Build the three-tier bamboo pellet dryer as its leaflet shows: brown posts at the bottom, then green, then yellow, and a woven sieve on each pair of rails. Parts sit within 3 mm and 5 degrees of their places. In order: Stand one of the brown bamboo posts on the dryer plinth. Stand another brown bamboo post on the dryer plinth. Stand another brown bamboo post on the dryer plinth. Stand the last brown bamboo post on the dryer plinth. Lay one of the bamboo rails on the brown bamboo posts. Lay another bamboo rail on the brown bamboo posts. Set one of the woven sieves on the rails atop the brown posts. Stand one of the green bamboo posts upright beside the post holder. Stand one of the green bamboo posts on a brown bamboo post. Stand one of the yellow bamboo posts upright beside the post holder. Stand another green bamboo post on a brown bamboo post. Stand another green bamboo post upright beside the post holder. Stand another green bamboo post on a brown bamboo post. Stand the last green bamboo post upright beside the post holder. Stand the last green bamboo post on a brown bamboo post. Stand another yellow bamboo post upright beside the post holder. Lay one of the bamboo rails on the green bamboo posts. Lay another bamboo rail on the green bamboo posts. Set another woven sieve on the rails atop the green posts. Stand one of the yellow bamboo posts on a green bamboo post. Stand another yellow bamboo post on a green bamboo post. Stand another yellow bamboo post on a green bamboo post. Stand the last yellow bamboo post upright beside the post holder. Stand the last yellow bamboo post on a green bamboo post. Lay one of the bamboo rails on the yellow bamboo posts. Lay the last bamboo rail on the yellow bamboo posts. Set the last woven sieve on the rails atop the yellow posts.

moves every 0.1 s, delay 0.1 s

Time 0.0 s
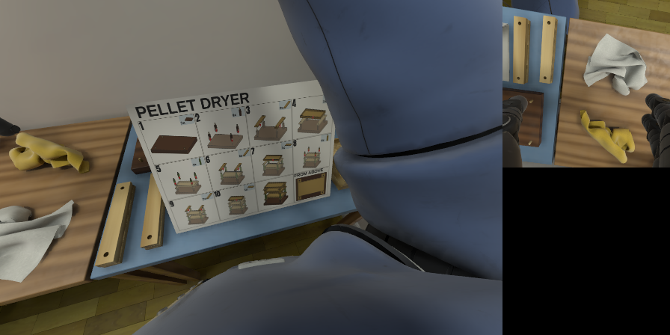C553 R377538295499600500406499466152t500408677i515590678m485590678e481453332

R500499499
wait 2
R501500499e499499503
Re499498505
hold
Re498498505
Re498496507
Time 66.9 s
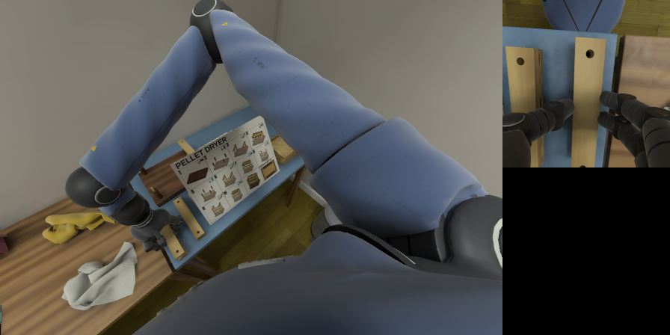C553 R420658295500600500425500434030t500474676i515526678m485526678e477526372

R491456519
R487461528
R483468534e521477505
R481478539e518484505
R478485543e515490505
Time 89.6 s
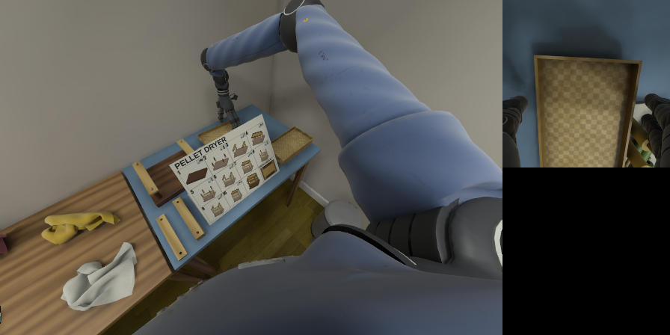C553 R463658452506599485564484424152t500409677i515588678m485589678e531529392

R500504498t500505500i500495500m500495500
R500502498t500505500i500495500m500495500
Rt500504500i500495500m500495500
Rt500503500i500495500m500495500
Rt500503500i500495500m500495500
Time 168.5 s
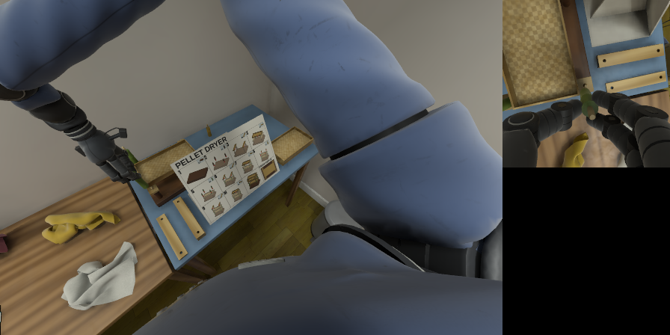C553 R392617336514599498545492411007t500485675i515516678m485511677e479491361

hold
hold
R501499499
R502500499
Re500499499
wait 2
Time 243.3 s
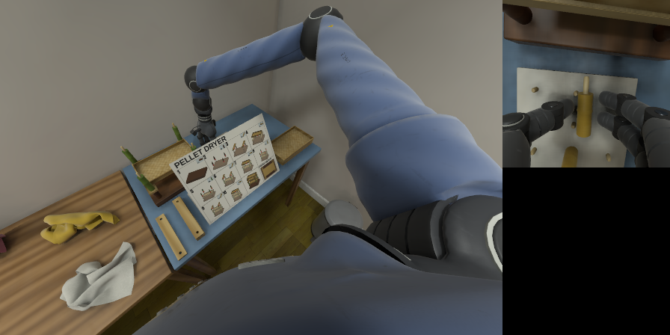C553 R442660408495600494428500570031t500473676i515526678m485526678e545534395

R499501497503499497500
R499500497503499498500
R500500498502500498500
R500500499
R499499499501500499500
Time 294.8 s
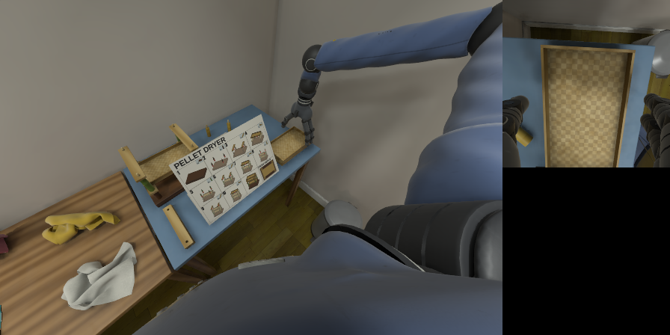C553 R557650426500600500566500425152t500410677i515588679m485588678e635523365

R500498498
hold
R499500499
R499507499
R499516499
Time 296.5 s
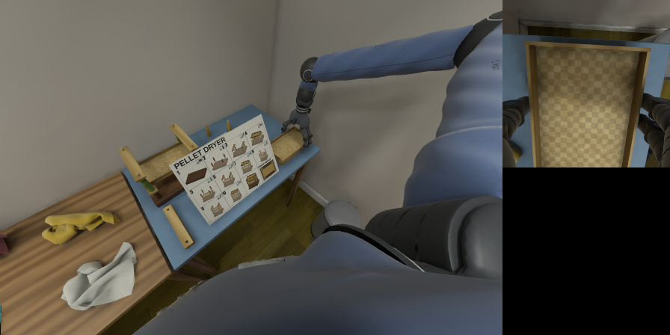C553 R557659426501600500566500425138t500417676i515578678m485577678e635530366

Rt500519504i500490503m500488503
Rt500528504i500484503m500480503
Rt500525504i500482503
Rt500525503i500481503m500479503
hold
R499498498
R499491498
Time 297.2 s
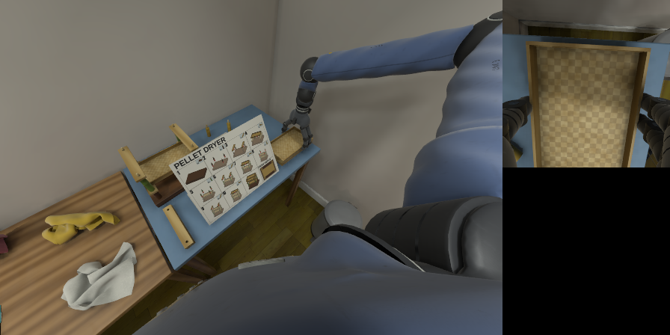C553 R557659426501600500566500425134t500420677i515577679m485577678e635530366

R499482499
R496473503
R491468507
R480473517e480488513
R469480528e467488522
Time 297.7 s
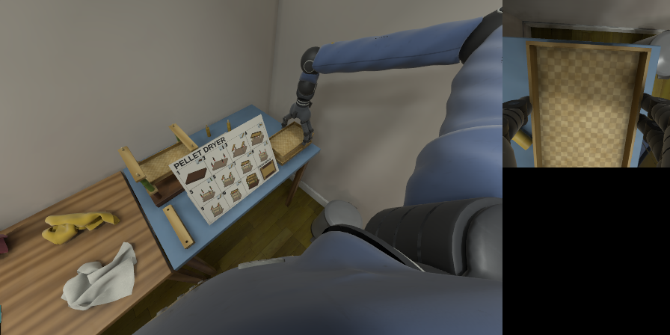C553 R555649428501600500566500425134t500420677i515577679m485577678e635527366

R462485534e458492527
R460488535e456494526
R459487535e453493525
R458485533
R455482528501499501500
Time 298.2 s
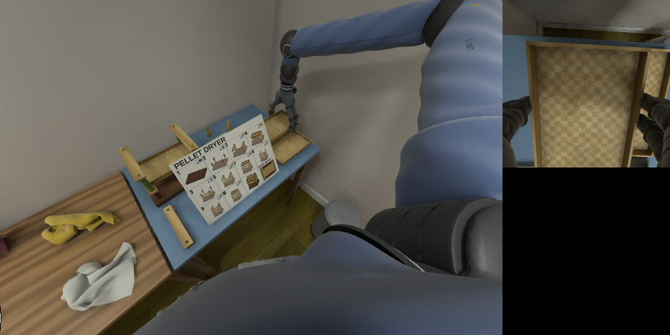C553 R536642445501600499566499425134t500420677i515577679m485577678e613521378

R453481521
R452477512
R450474504
R451471494e461480507
R454471484e464470502
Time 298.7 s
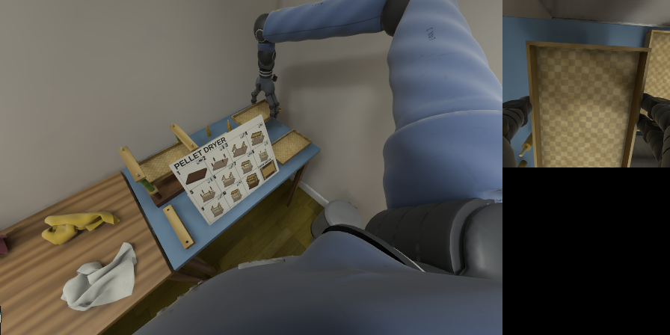C553 R510631455500600500566500425134t500420677i515577679m485577678e590517386

R456470476
R460471471
R462472469e478482499
R462473468e474471495
R460475466
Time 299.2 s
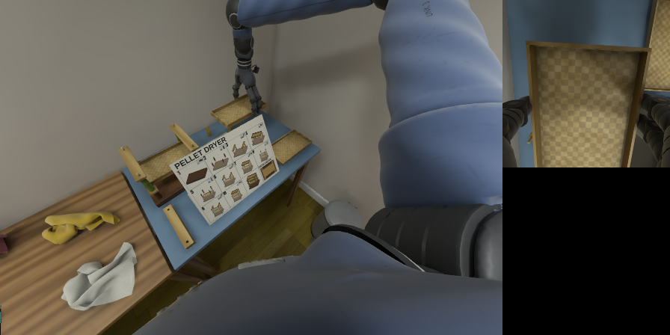C553 R488616443500600501566500425134t500420677i515577679m485577678e576503386

R460478465
R459483465e473491500
R458486465499499500500e466480496
R458490464e465481495
R456493462
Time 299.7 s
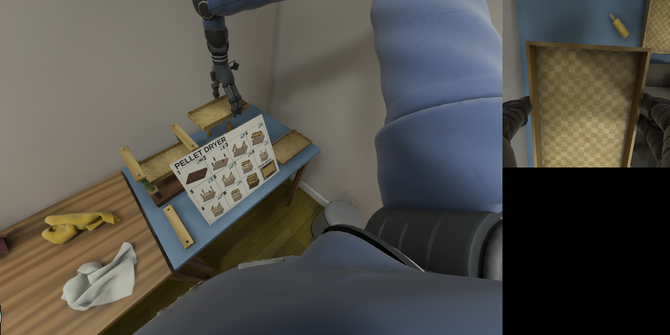C553 R466606425500600500567500426134t500420677i515577679m485577678e562491383

R458496463500500500500
R458497464
R457498464e466501500
R456498463e464501499
R456498463e464502498
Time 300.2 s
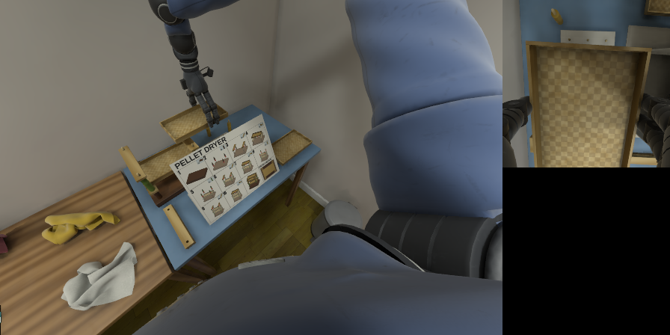C553 R443605405501600501567500426134t500420677i515577679m485577678e544488382

R457498463e464503497
R457498463e463504496
R458499464e462504495
R462504467e465507496
R470509474e471510497
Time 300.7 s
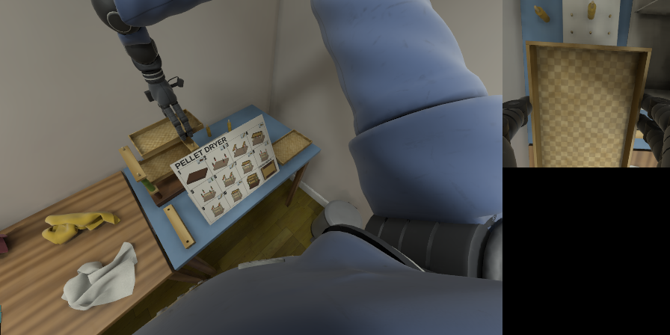C553 R420605385501600501567500426134t500420677i515577679m485577678e523488379

R481514484
R492516493
R499511497
R500503498
hold
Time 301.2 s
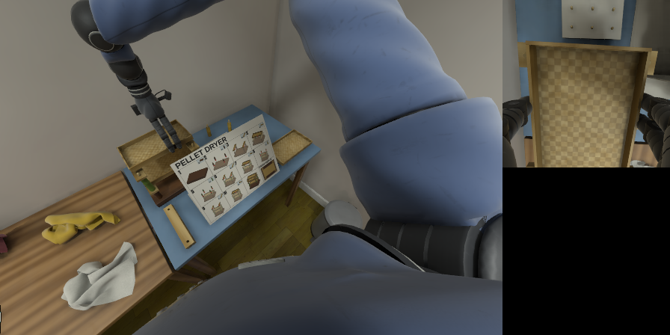C553 R411612378501600500567499426134t500420677i515577679m485577678e514492379

hold
hold
hold
R500500499
R500502499499500501500
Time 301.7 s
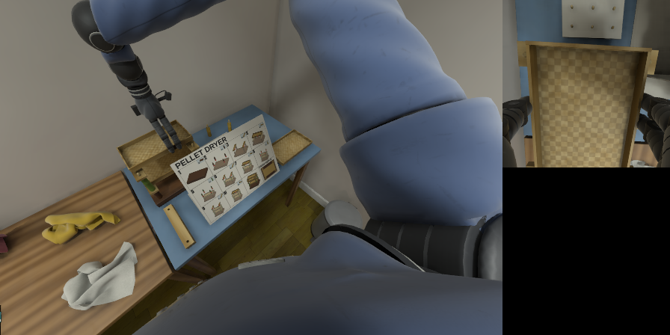C553 R411612378501600500567500426134t500420677i515577679m485577678e514492379

R499503499
R499503499499501501500
R499504498
R500504498
R500504498
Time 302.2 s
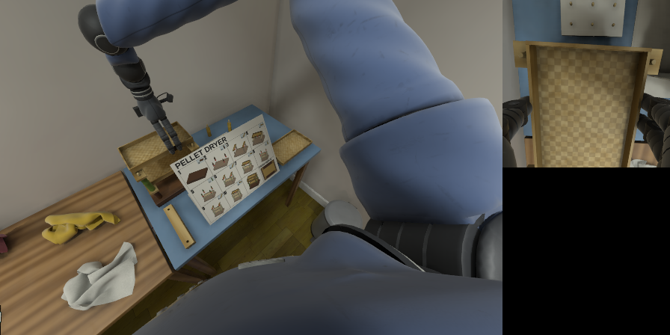C553 R411614378499600499566500425134t500420677i515577679m485577678e515494380

R499503498
R499502498t500523503i500480503
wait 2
Rt500519502i500484502m500483502
Rt500507501i500494501m500494501
R499499499t500499500i500501500m500501500
R499498499t500498500i500502500m500502500
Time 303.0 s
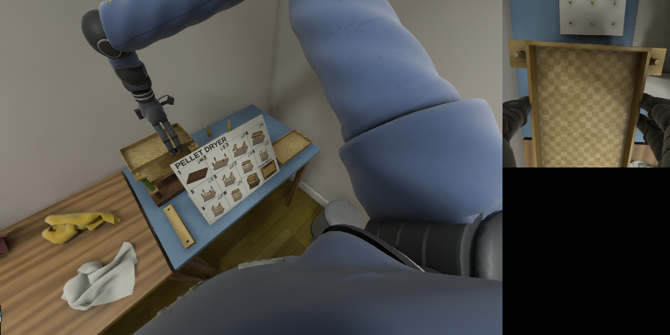C553 R411616378499600499566499425135t500420677i515577678m485577678e515496381

Rt500497500i500503500m500503500
Rt500497500i500504500m500504500
Rt500493500i500508500m500509500
Ri500508500
hold
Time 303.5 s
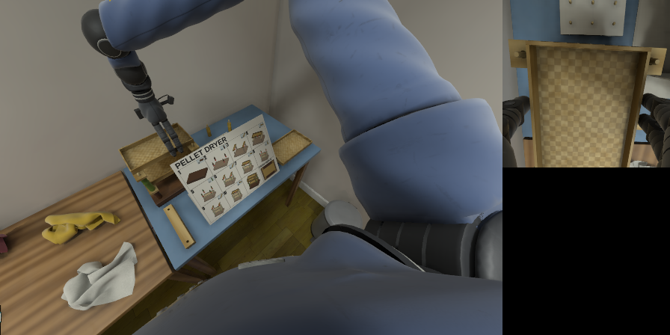C553 R411616378499600499566500425150t500413676i515585678m485586678e515496380

hold
R500488500
R501478503t500505500i500496500m500495500
R504471510500501500500i500495500
R507471520t500508500i500492500m500492500
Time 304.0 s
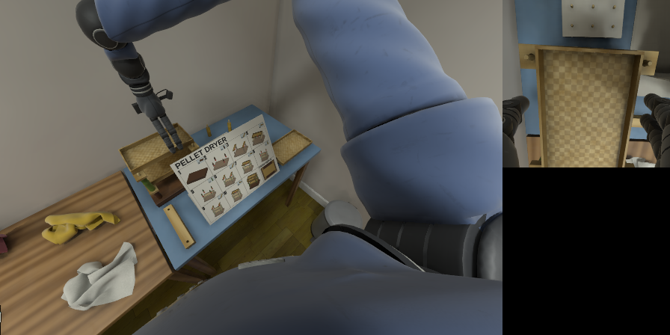C553 R411610379499600499566500425151t500413677i515586678m485586678e516493380

R511482533500502500500t500509500i500492500m500493500e509491499
R514496543500503499500t500504502i500497501m500496501
R515506547501504500500t500499500i500498500m500498500
R515513547501504500500t500505500i500491500m500491500
R516515546501503500500t500509499m500489499
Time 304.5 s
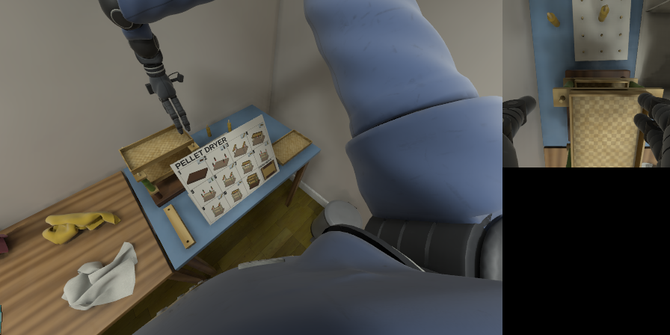C553 R418606401499600499562500422137t500419677i515579679m485578679e522490380

R516514547501503500500t500510499i500490499m500489499
R516513547502504499500t500508500i500490500m500489500
R516515546502504499500t500506500i500489500m500487500e497513504
R515518545501503500500t500506500i500488500m500487500
R514520545501503500500t500507500i500489500m500488500
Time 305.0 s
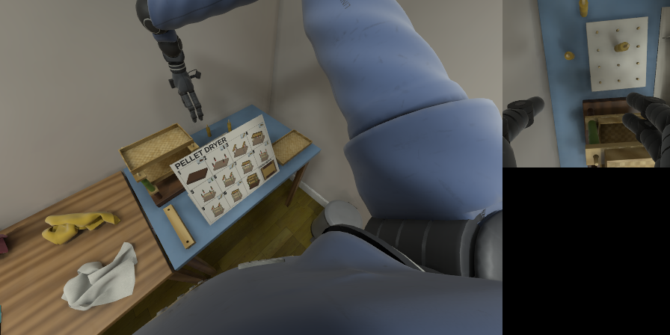C553 R427615427500600499557499418106t500432677i515562678m485560678e524498383

R514527540502503500500t500508500i500489500m500488500
R511535533502503500500t500509500i500488500m500488500
R508540522t500509500i500488500m500488500
R504541511t500509500i500488500m500488500
R501533503t500509500i500488500m500488500
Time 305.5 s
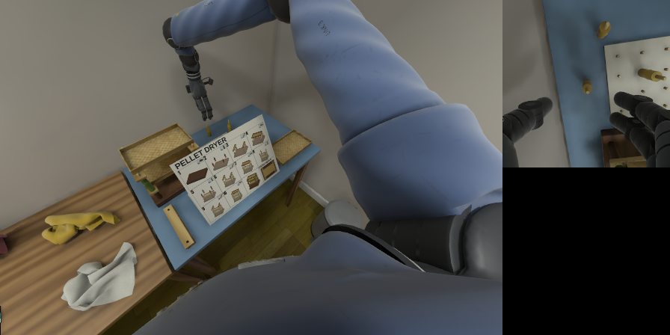C553 R433633445500600499553499415077t500444677i515545678m485542678e521511387

R500522499t500511500i500488500m500488500
R499509498t500512500i500489500m500495500
R500502498t500512500i500494500m500495500
Rt500512500i500496500
Rt500505500m500499500
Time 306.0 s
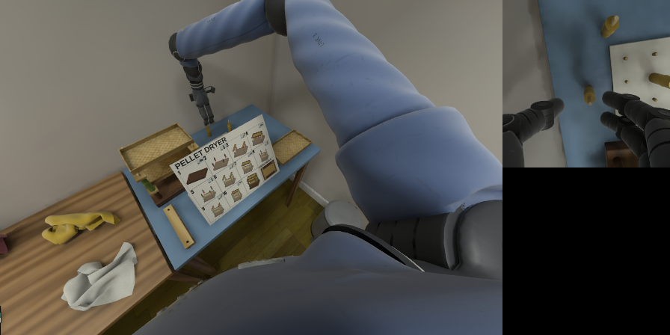C553 R433641446500600500553500415048t500460677i515530678m485530678e520518389

R499499499t500507498i500493498m500493499
Rt500504500i500499500m500499500
R499501498t500505499i500497499m500497499
R499508497t500501501i500502501m500502501
R498517496500501500500t500502500
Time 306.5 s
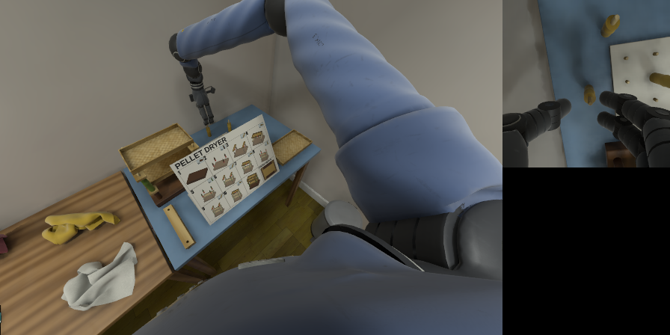C553 R433642446500600500553500415035t500469676i515527678m485526677e520518389

R498526496
R499529498t500501500m500501500e492521502
R499525498e491518501
R499515498t500504500i500495500m500495500
R499507498
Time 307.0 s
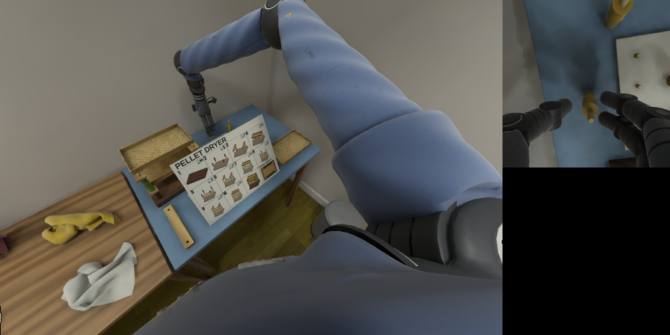C553 R433656445500600500553500415036t500470676i515528678m485528678e518526389

Rt500504500i500494500m500495500
R500499499t500504500i500494500m500494500
Rt500504500i500495500m500494500
Rt500504500i500494500
Rt500504501i500494500m500494500
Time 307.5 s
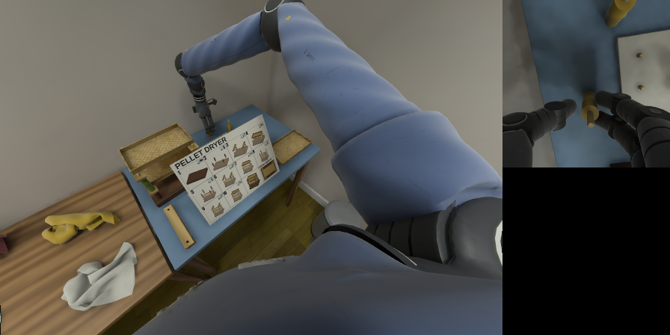C553 R433657445500600500553500415021t500477676i515520678m485520678e518527390

Rt500504501i500494500m500494500
Rt500505500i500494500m500494500
Rt500501500i500494500m500498500
Rt500506498i500496498m500496498
Rt500513494i500491495m500490495
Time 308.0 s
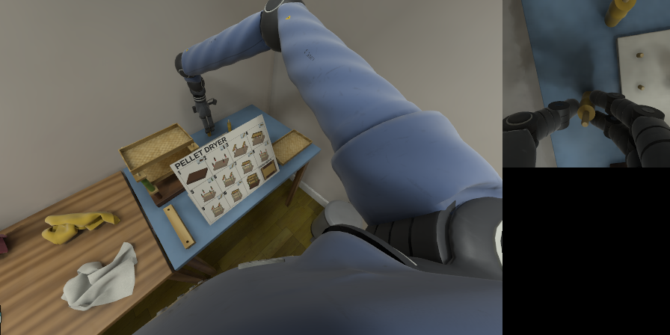C553 R433657445500600500553500415012t500479677i515513679m485515679e518527390

Rt500520491i500487493m500485493
Rt500516493i500490495m500488495
Ri500491496
hold
R500497498
R500490498
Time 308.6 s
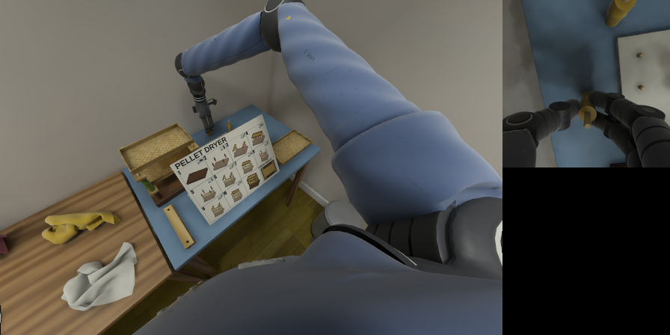C553 R433657445500600500553500415008t500482676i515512677m485514678e518527390

R499480499
R499469499
R499460498
R498451497
R496447495i500490496m500487495
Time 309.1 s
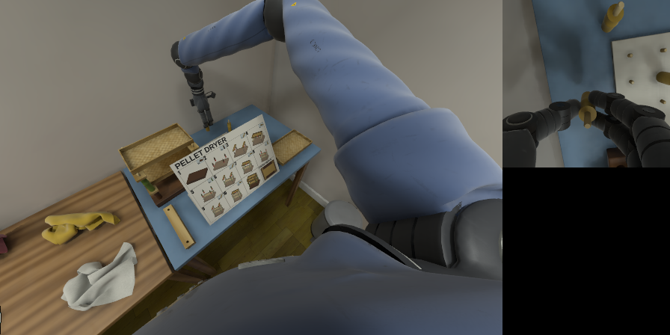C553 R432645445499600500553501415008t500482676i515512677m485514678e520520389

R492446490t500517493i500489495m500486494e493470491
R487448485t500519492i500487495m500484493
R481452479t500520491i500486494
R477458473m500483492
R472466468
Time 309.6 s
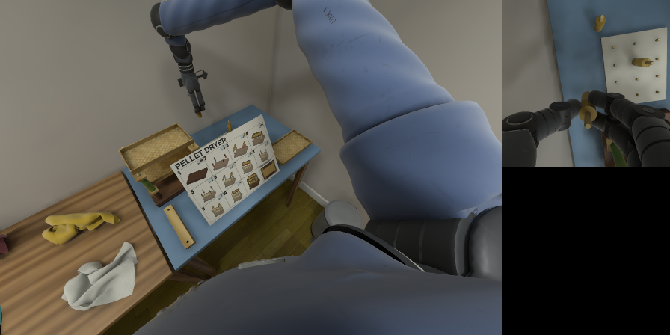C553 R427618439499600501553501415008t500483676i515512677m485514678e520503384

R469472464
R466480460
R465485459
R464490458e471489485
R464493458e469484481
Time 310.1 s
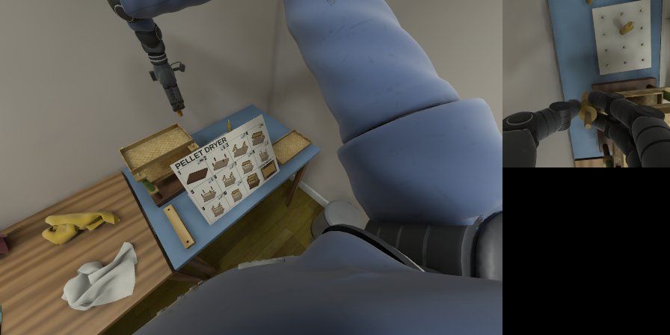C553 R411604420500600501553501415008t500483676i515511677m485514678e511495379

R464493458e470491484
R464493458
R464494459
R464494459
R463494457
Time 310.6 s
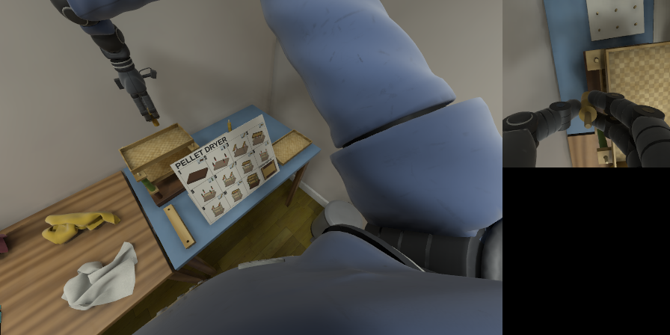C553 R391601397500600500553500415008t500483676i515511677m485514678e496489370

R463494457501500501500
R464495458
R465495459e468501480
R471497465
R477498472
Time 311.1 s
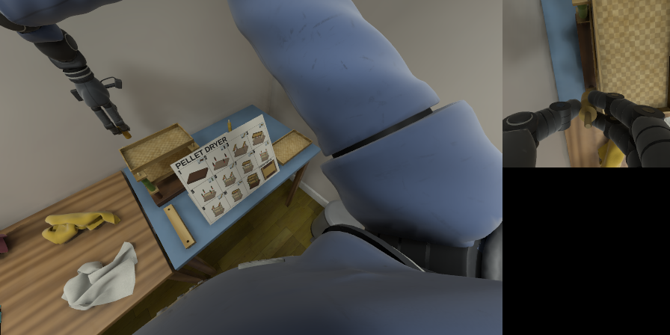C553 R372599375499600501553501415008t500483676i515511677m485514678e480489361

R487503484
R494506492
hold
hold
hold
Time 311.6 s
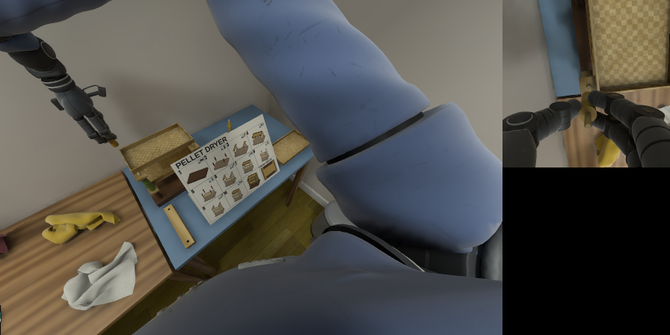C553 R365600367499600501553501415008t500483676i515511677m485514678e473491357

hold
R501499499
R502501500
R503502501
R504502501
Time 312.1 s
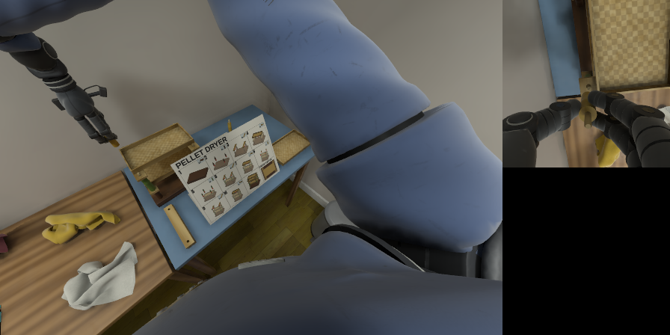C553 R366601367499600501553501415008t500483676i515511677m485514678e474491357

R505501500
R505502500500499499500
R504502500t500519492i500488495m500482492
R502503500
R502503500
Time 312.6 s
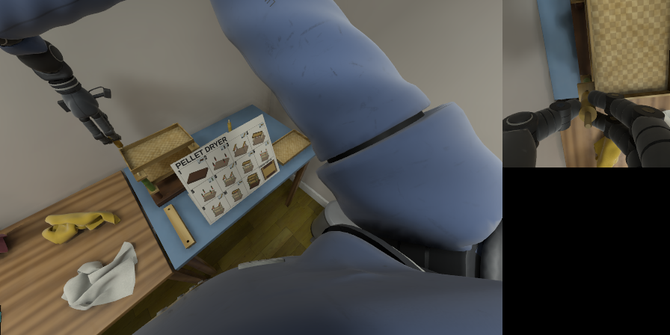C553 R368603368500600501553501415008t500483676i515511677m485514678e475491358

R501504499
R501504499
R500504499
R500504499
R500504499
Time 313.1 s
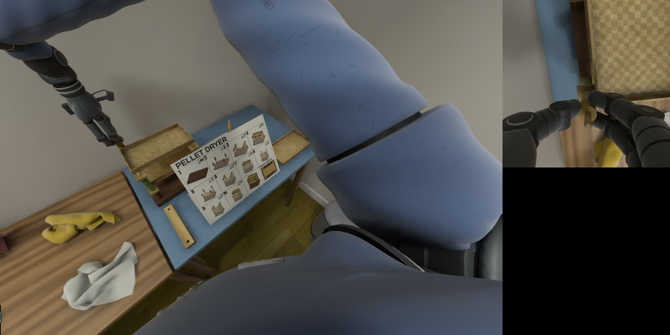C553 R368605368500600501553501415008t500483676i515511677m485514678e475493359

R500504499
R500504499
R500503499
R501501499
hold
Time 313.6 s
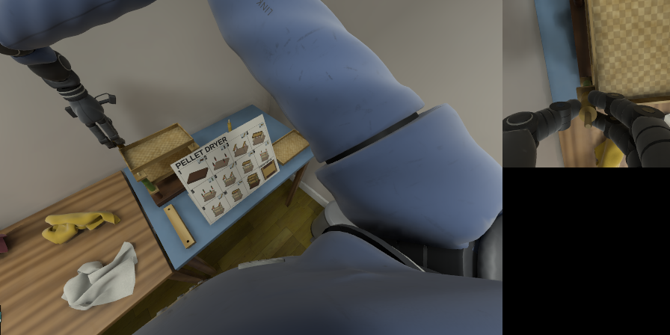C553 R368608368500600501553501415008t500483676i515511677m485514678e475495360

R500500499
hold
Rt500514494i500491496m500486494
Rt500505498i500497499m500495498
R500499499t500499500i500501500m500501500
Rt500498500i500502500m500502500
Rt500497500i500503500m500503500
Rt500496500i500504500m500504500
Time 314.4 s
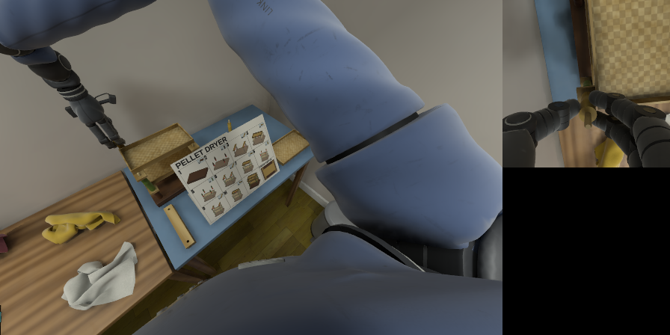C553 R368608368500600501553501415012t500480676i515513677m485516678e475495360

Rt500488500i500516500m500513499
Ri500516500
Rt500494500i500511501m500509500
R501498498m500503501
R501490499
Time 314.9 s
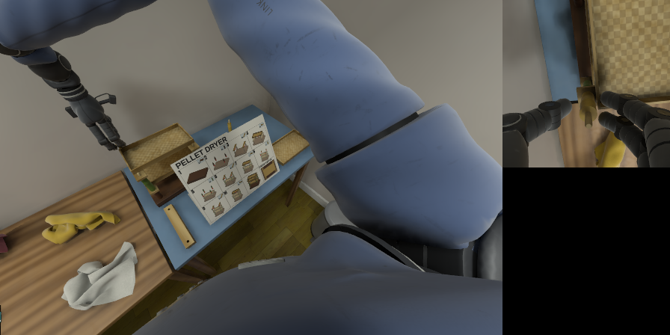C553 R368608368500600501553501415037t500469676i515529678m485529678e475495360

R502481500
R507475503
R516475507
R527484514499500500500
R537496519e532494517
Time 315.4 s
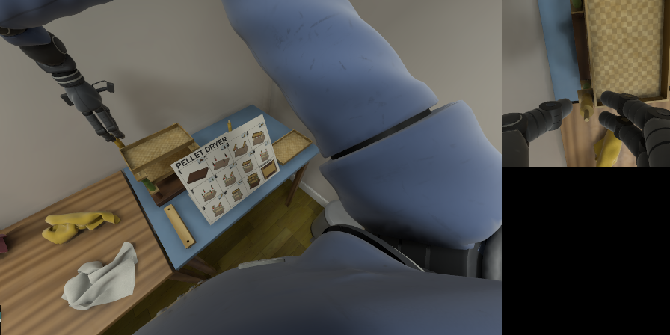C553 R373598371500600501553501415036t500470676i515529678m485529678e479489360

R544504523
R545507524
R545508524
R545508524
R545507523
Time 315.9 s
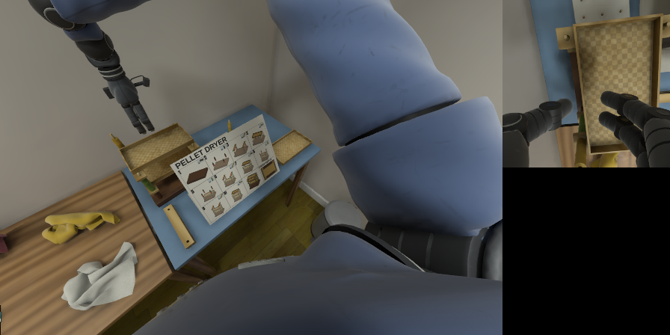C553 R396601384499600500553501415036t500470676i515529678m485529678e500487371

R544507523e536501513
R544507523
R544507524
R544508524
R544507524
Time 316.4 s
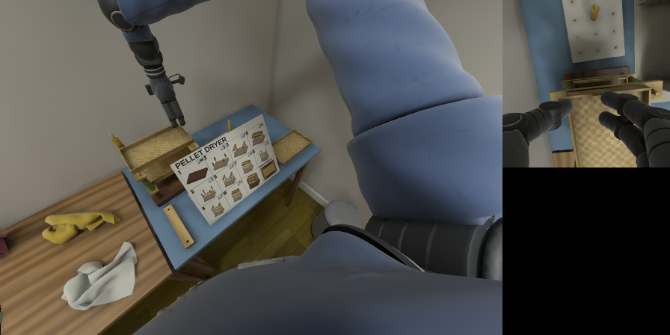C553 R420606398499600500553501415036t500470676i515529678m485529678e522488379

R545507524e535503507
R544507523e533502505
R544507523e533505505
R544508524500501499500e534507505
R542511523e531509505
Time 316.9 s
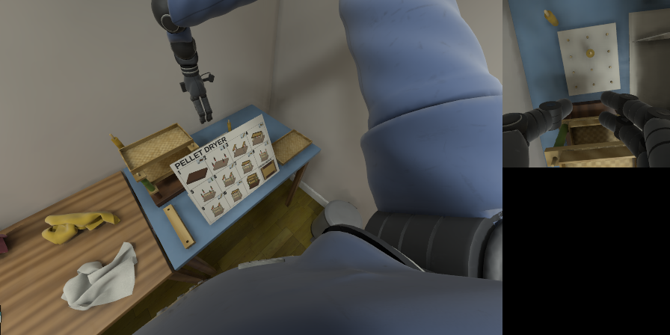C553 R445610412499600500553500415036t500470676i515529678m485529678e543489383

R537516519e526512505
R527527513e517518507
R515538507e506525510
R505543502e498528511
R501543499e495527510
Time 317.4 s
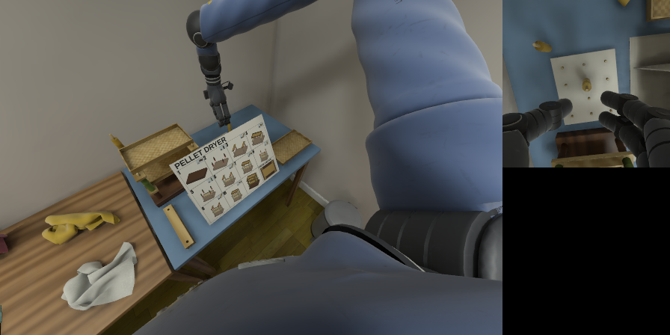C553 R459626421500600500553500415036t500470676i515529678m485529678e555497386

R499534498e495523508
R499523499e497516505
R500512498
hold
hold
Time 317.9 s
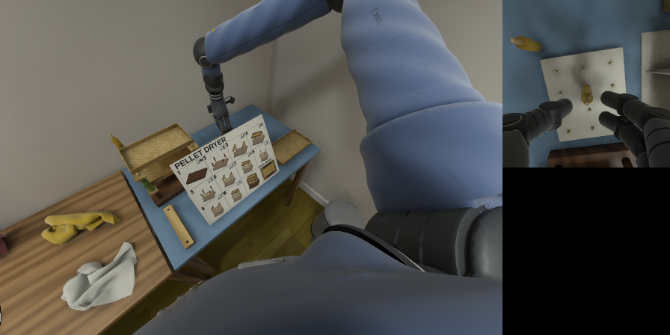C553 R460640420500600500553500415036t500470676i515529678m485529678e553506389

hold
R498507500
R497517500
R497525500
R499526499
